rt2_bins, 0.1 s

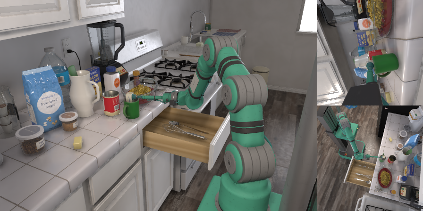R 682 -343 1041, 98 20 -6, -6 -2 -100, 0. Camera 1 684 1553, 42 -81 -42, -89 -45 -2

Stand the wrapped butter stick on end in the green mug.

0 129 128 128 128 128 128 0
